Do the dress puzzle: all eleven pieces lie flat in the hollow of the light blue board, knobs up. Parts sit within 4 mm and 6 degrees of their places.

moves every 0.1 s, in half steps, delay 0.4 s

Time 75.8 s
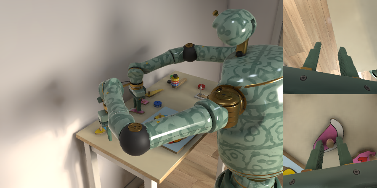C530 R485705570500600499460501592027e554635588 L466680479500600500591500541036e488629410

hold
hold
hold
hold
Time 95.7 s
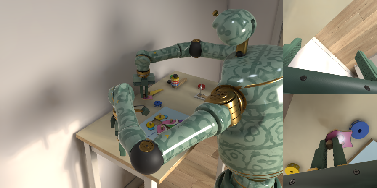C530 R495693581500600499598500520013e564634602 L475680467500600500493500400110e496635398

R523494442500420500500
R525496441500420500500
R525498441497422499500
R523498442497420499500
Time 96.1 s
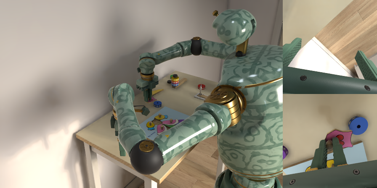C530 R500692569500600500571500570013e564631602 L475680467500600500493500400110e496635398

R524498444500420500500
R524500444500420500500e488496485
R524500444500420500500
R521502449497422499500
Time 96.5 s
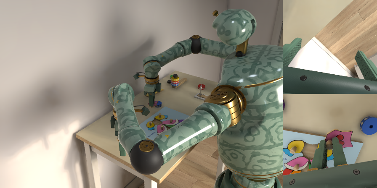C530 R505691557500600500521500598013e563628600 L475680467500600500493500400110e496635398

R520506452498422501500
R517514461500428500500
R512522470500436500500
R507534485499462498500
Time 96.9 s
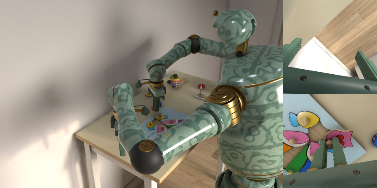C530 R509691547500600500471500596013e560627597 L475680467500600500493500400110e496635398

R504542494500486500500
R502530499
hold
hold
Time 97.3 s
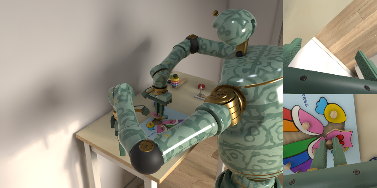C530 R513694538500600500422500563013e557626593 L475680467500600500493500400110e496635398

hold
R500502500
R500504500500498500500
R500510500
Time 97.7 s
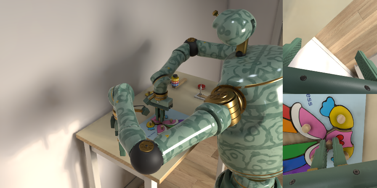C530 R513700537500600500418500558013e557629592 L475680467500600500493500400110e496635398

R500512500
R500512500
R502508499
hold
hold
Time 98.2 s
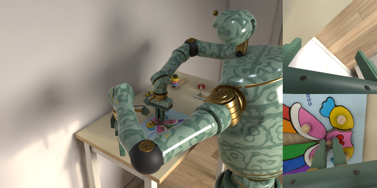C530 R513702537500600500418500557013e556630592 L475680467500600500493500400110e496635398

hold
R501500502500500500511
hold
hold
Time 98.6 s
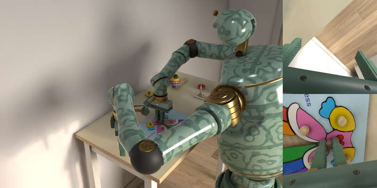C530 R513703537500600500418500557013e556631592 L475680467500600500493500400110e496635398

R502498499
R502494499
R500478500
R500460504500502500511
R495454532500514500500
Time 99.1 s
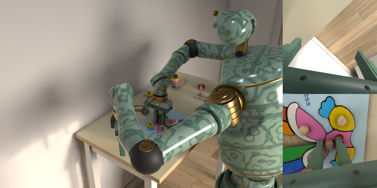C530 R513704537500600499418500557024e556631592 L475680467500600500493500400110e496635398

R490462564500528500500
R487474590499534498500
R487486599499532498500
R486492604500532500500
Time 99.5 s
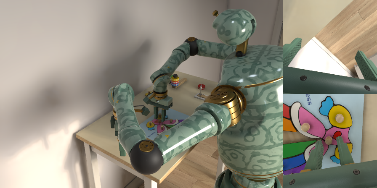C530 R513698538500600499419500558035e557628593 L475680467500600500493500400110e496635398

R486496604502532499500
R487498606502530499500
R486498604502530499500
R486500604501530502500
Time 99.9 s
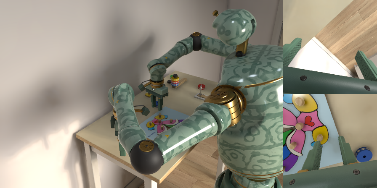C530 R510694556500600499434501575035e563625601 L475680467500600500493500400110e496635398

R486500604501530502500
R486504604502532499500
R485506602502532499500
R487510595502530499500
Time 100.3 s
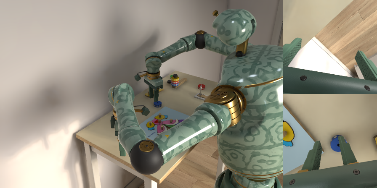C530 R507693578501600499453501588035e570625608 L475680467500600500493500400110e496635398

R490512585502528499500
R493518560503524501500
R496522536503516501500
R499516515501508502500
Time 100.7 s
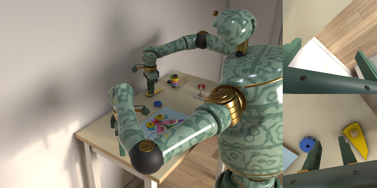C530 R504694600500600498474502597035e574626610 L475680467500600500493500400110e496635398

hold
R500506506496504495500
hold
hold
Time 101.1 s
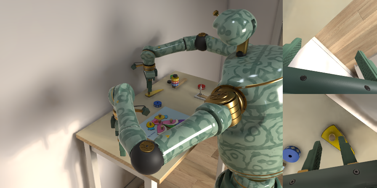C530 R502697610499600500487500599035e573629610 L476680467500600500493500400110e496635398

R503516501
R503530501493506492492
R504538500
R502538499
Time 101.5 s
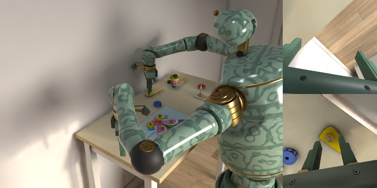C530 R502698611497600502487498599035e574629611 L476680467500600500493500400110e496635398

R501524497
R504514499493502488473
R504510499
R504508499
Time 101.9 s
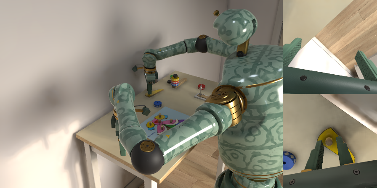C530 R502703612495600501489498599027e574632611 L476680467500600500493500400110e496635398

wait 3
R502486499495502487506
R504464494495498487500
R508448469496482489500
R516444440495464493500
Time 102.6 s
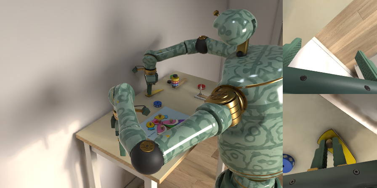C530 R502704611495600501489499599012e575633611 L476680467500600500493500400110e496635398

R527464413497452499500
R533478402499450503500
R537486396498450501500
R536488392498452501500
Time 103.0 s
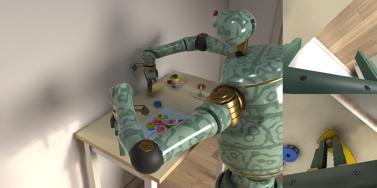C530 R503697608500600499480501598013e574629611 L475680467500600500493500400110e496635398

R536488392498452501500
R538490391499452503500
R538492391499454503500
R538492391498454501500
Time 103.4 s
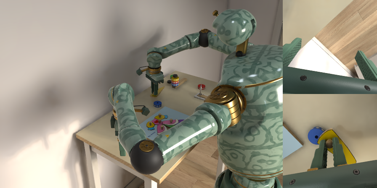C530 R510693588500600499448501585013e577625613 L475680467500600500493500400110e496635398

R536492392496454501500
R537494394496454501500
R538494393496456501500
R537494394498456501500
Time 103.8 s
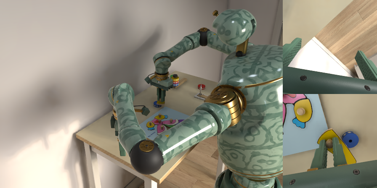C530 R518691566499600499423500564013e575622611 L475680467500600500493500400110e496635398

R537496394498454501500
R537498394498452501500e451508446
R537500394496452501500e454510442
R536504398496450501500
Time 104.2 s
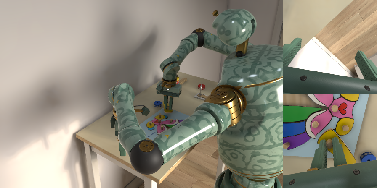C530 R525690545498600497407500536013e568621605 L475680467500600500493500400110e496635398

R532514411496452501500
R527528430498456501500
R515538462498472501500
R507540485
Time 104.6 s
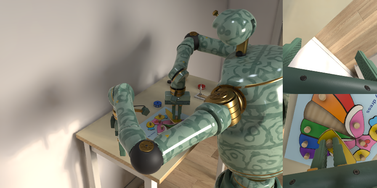C530 R533690523499600496400499502013e558622594 L475680467500600500493500400110e496635398

R502526499
hold
hold
hold
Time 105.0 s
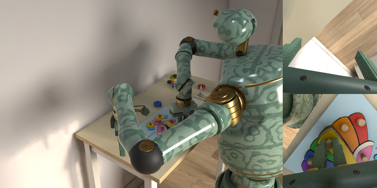C530 R537697511500600495403498476013e551624583 L475680467500600500493500400110e496635398

R502504499
R502508499503498501500
R502514499
R500514500
R500512500
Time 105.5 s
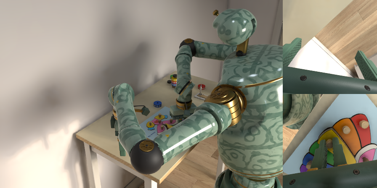C530 R537699511500600494403498476013e551627583 L475680467500600500493500400110e496635398

R500508500
hold
R502500499
hold
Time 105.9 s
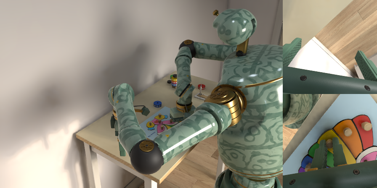C530 R537702511499600495403498475013e550628582 L475680467500600500493500400110e496635398

hold
R500498500500500500512
hold
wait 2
R502496499
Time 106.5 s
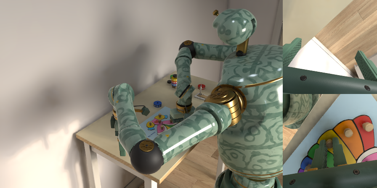C530 R537703511499600495403498475013e550629581 L475680467500600500493500400110e496635398

R502478499
R502458506500500500540
R510444532500500500540
R521440561502502499540
R529444581504500499540
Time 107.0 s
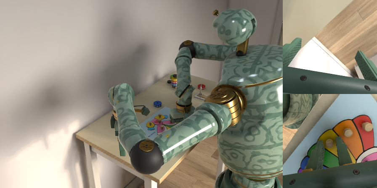C530 R537702511499600495403498475025e550628581 L475680467500600500493500400110e496635398

R532452590504500499525
R534456594504500499500
R535458596
R532464590504500499500
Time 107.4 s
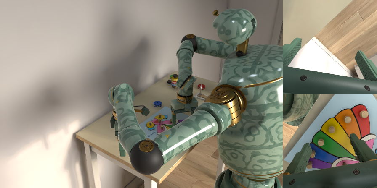C530 R539692517499600495403498475085e554621588 L475680467500600500493500400110e496635398

R531472582
R526484567503500497500
R519494550503500497500
R510500526
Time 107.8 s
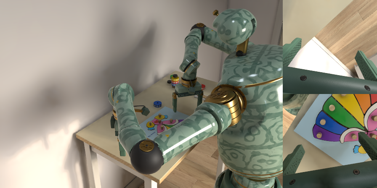C530 R546683536499600497403499475110e569613604 L475680467500600500493500400110e496635398

hold
R501500502
hold
hold
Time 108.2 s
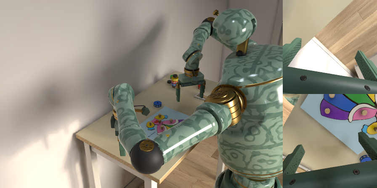C530 R551679550500600499403500475110e583609614 L475680467500600500493500400110e496635398

hold
hold
hold
hold
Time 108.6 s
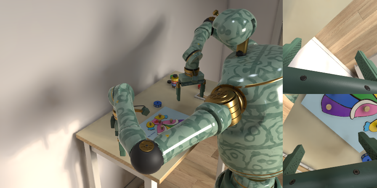C530 R551679551501600499403500475110e584609614 L475680467500600500493500400110e496635398

hold
hold
hold
hold
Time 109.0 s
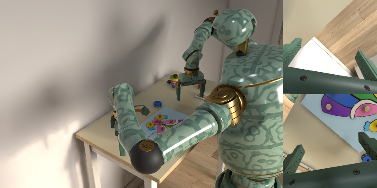C530 R551679551501600499403500475110e584609614 L475680467500600500493500400110e496635398

hold
hold
hold
hold
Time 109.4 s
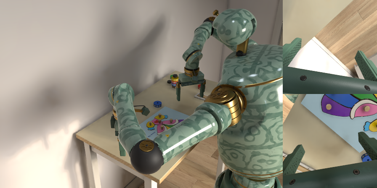C530 R551679551501600499403500475110e584609614 L475680467500600500493500400110e496635398

done
